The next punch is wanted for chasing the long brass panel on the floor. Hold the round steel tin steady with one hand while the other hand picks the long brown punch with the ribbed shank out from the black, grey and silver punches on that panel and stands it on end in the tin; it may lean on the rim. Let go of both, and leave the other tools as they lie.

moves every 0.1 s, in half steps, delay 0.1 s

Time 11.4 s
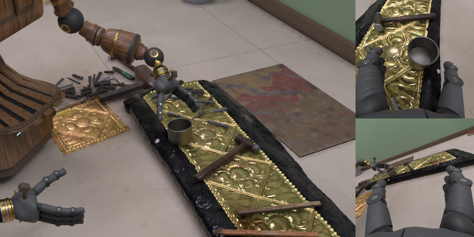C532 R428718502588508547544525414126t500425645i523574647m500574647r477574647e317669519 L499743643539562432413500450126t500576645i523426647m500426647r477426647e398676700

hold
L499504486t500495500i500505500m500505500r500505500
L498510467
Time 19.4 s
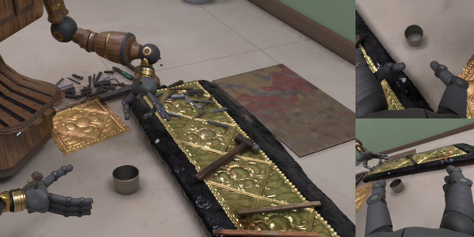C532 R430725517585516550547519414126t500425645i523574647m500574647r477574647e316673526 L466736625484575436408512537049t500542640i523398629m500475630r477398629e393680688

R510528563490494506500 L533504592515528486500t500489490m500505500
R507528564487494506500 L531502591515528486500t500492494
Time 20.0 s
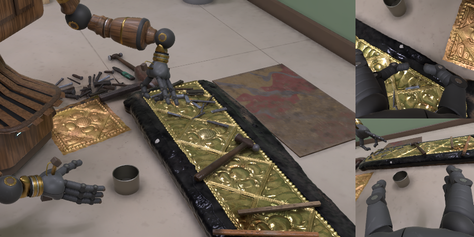C532 R433736540579530553553510416126t500425645i523574647m500574647r477574647e318679542 L477737659480588457430518570025t500525629i523398629m500482630r477398629e406672704

R509528565487494506500 L531502591516528484500t500495500
R510528563489492507500 L531502591516528484500t500500499m500502499
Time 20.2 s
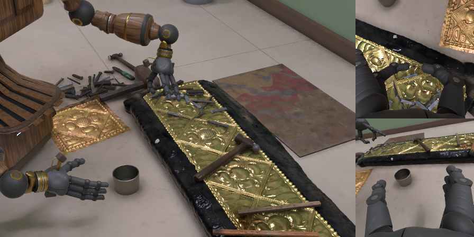C532 R434738546578533554554507416126t500425645i523574647m500574647r477574647e319679545 L479737666481591463437518576023t500522629i523398629m500482630r477398629e408671706

R510528563490492506500 L528502592516528484500t500498499i500502502m500506498r500503503
R510530563488494505500 L530502593516528484500t500500499i500500499m500501500r500499500
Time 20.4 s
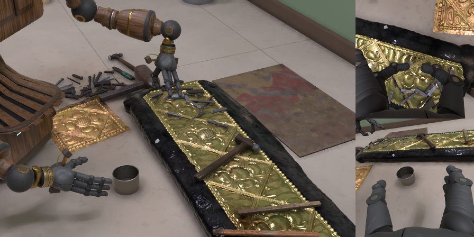C532 R435742555575538555557505418126t500425645i523574647m500574647r477574647e321681553 L484738679483595472449516585020t500521628i523398630m500484630r477398630e410668711

R514534561490494506500 L530502593516528484500t500498501m500498501
R520538555493494505500 L529502590516528484500t500499501
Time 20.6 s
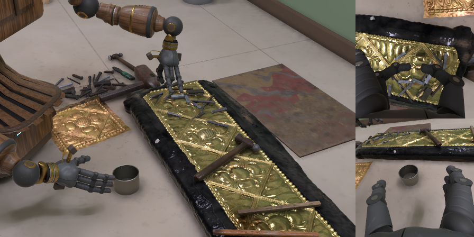C532 R436745560574540554558503419126t500425645i523574647m500574647r477574647e322681556 L486738687486596477457514589018t500521628i523399631m500485630r477398630e411666713

R523540548494496503500 L529504590515528486500i500498498
R525542542495498502500 L529508590515528486500i500498498
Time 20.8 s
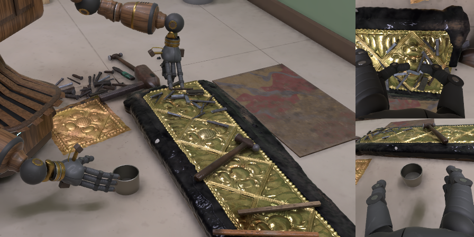C532 R439750566572543555560502420126t500425645i523574647m500574647r477574647e326682560 L490738697489598484468511594020t500520629i523401633m500483630r477398630e412664716

R525540533496498502500 L529518587516528484500
R522536526 L526530579515524486500
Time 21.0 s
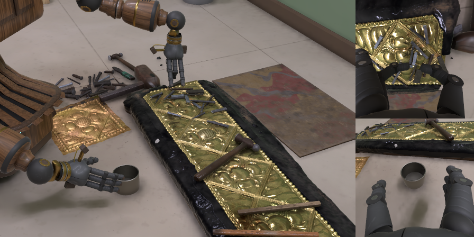C532 R442755571571544555561501421126t500425645i523574647m500574647r477574647e333683564 L494740710495600492481506598020t500520629i523402633m500482631r477398630e414661719

R520532521 L520542562511518488500i500498498
R518530517 L513548542507514492500i500495496
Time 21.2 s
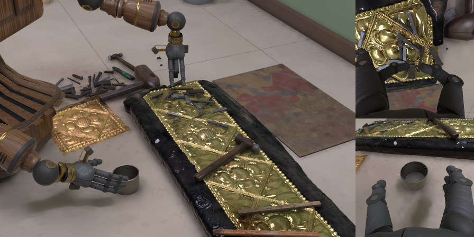C532 R444758573571545555561501421126t500425645i523574647m500574647r477574647e335683564 L496744716498600496487504599020t500520629i523402634m500482631r477398630e415661719

R515522513 L506546522505508496500
R510518510497500501500 L504536509
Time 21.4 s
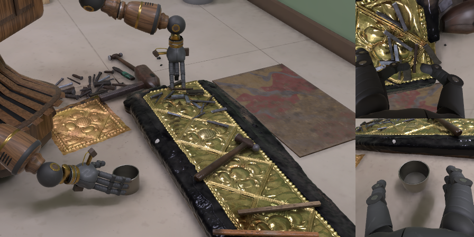C532 R446761575571545555561501421126t500425645i523574647m500574647r477574647e339683565 L497749720500600498492502600020t500520629i523402633m500482631r477398630e416661718

L501520503
R502502501 L500506500i500498498
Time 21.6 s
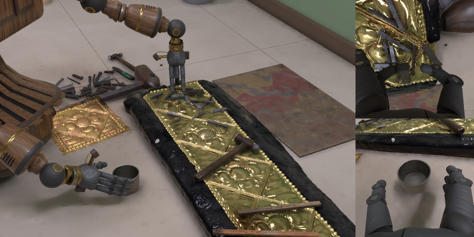C532 R447763575571545554561500421126t500425645i523574647m500574647r477574647e342683565 L497753720500600499492501600020t500520629i523399631m500482631r477398630e418662715

hold
hold
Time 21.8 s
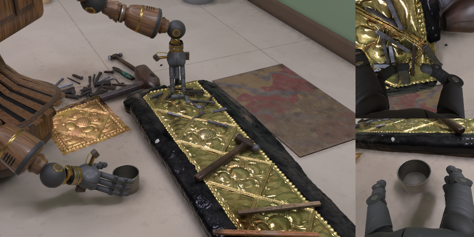C532 R447763575571546554561500421126t500425645i523574647m500574647r477574647e342683565 L497753720500600499492501600020t500520629i523399631m500482631r477398630e418662715

R512514507t500504500i500496500m500496500r500496500 L501508498i500497498
R522528515t500512500i500488500m500488500r500488500 L503518495
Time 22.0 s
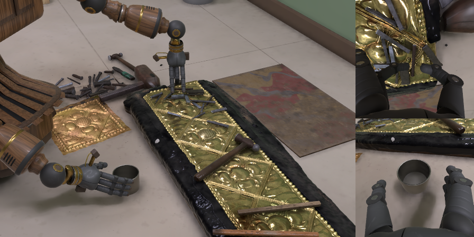C532 R447763576571546554561500421126t500425645i523574647m500574647r477574647e342683565 L497753720500600499492501600020t500520629i523399631m500482631r477398630e418662715

R527532518 L504524493i500498498
R526530519502500501500t500510499i500490499m500490499r500490499 L503526495
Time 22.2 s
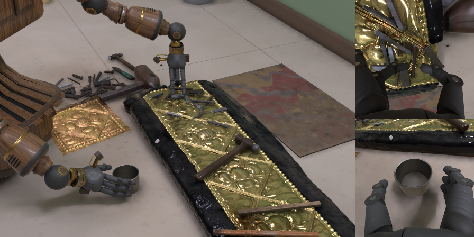C532 R451768578571545554561500421112t500434646i523563647m500563647r477563647e350682564 L498756719500600499492501600020t500520629i523397629m500482631r477398630e420663712

R522522515t500507499i500489499m500489499r500489499 L501526498
R515512511t500506500i500489500m500489500r500489500 L501522498
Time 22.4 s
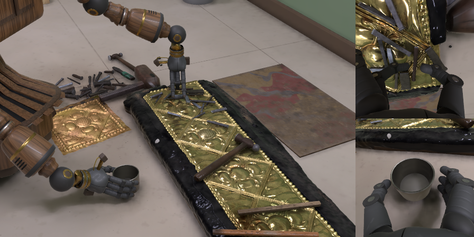C532 R453770580571545555561501421104t500438645i523559647m500559647r477559647e354681563 L498759719500600499492501600020t500520629i523397629m500482631r477398630e421663711

R508504507t500506500i500488500m500488500r500488500 L500516500
Rt500507500i500487500m500487500r500487500 L500512500
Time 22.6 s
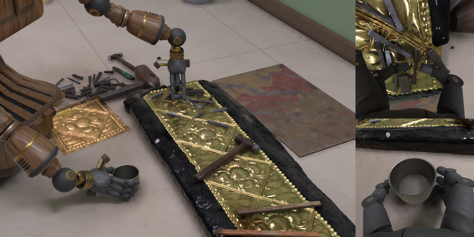C532 R454771581571545555561501421094t500441645i523552646m500552646r477552646e358681562 L498761719500600499492501600020t500520629i523397629m500482631r477398630e423663709

Rt500508500i500490500m500490500r500490500
Rt500502500i500495500m500500501r500495500 L500502500
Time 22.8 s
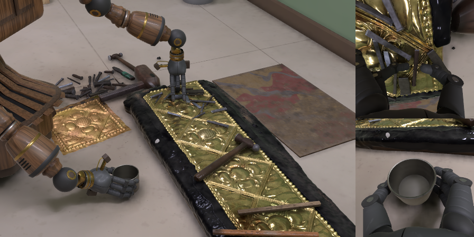C532 R454771581571545555561501421085t500443645i523544646m500545646r477545646e358680562 L498762719500600499492501600020t500520629i523397629m500482631r477398630e424663707

Rt500502500i500499500m500499500r500499500 L500500500
Rt500507501i500498500m500497500r500498500
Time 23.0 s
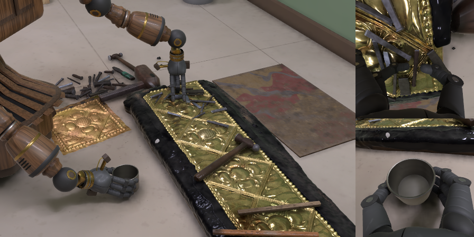C532 R454771581570545555561501421087t500442645i523544647m500546647r477544647e358680563 L498763719500600499492501600020t500520629i523397629m500482631r477398630e424663707

Rt500512501i500496500m500494500r500496500
Rt500512501r500495500
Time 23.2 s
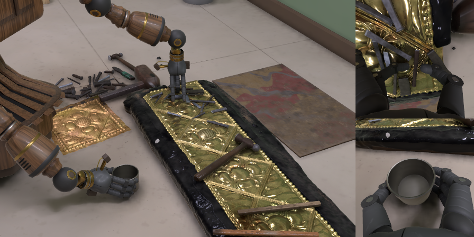C532 R454771581570545555561501421085t500443645i523544647m500545647r477545647e358680562 L498762719500600499492501600020t500520629i523397629m500482631r477398630e424663707

R500500500t500515500i500491500m500490500r500491500 Lt500495500m500504500
Rt500515500m500490499 Lm500505500
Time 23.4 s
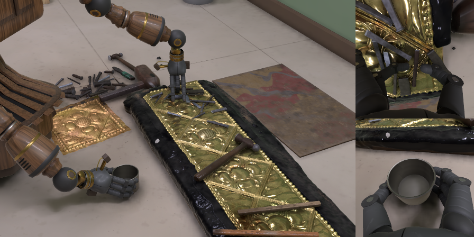C532 R454771581570545555561501421084t500444645i523544647m500545647r477545647e358680563 L498763719500600499492501600020t500520629i523397629m500482631r477398630e424663707

Lt500495500m500505500
Lt500496500m500505500
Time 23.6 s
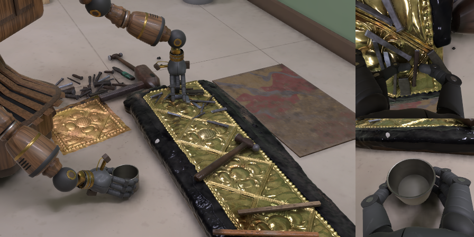C532 R454771581571545554561501421084t500444645i523543647m500545647r477544647e358680562 L498763719500600499492501600012t500516629i523397629m500486631r477398630e424663707

Lt500497500m500505500
Lt500497500m500505500
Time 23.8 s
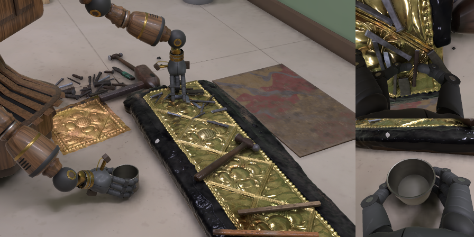C532 R454771581571545554561501421084t500443645i523543647m500544647r477544647e358680563 L498762719500600499492501600008t500514629i523397629m500489631r477398630e424663707

Lt500496500m500505500
Lt500500499i500501501m500501499
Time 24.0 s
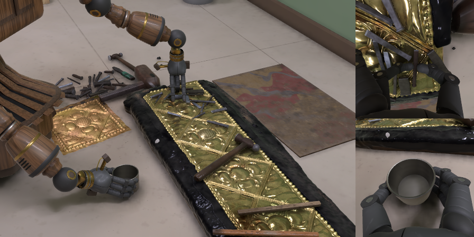C532 R454771581571545554561501421084t500443645i523543647m500544647r477544647e358680563 L498762719500600499492501600005t500513630i523397629m500491631r477398630e424663707

Lt500499498i500503502m500504497r500501500
Lt500498497i500506505m500505496r500503502
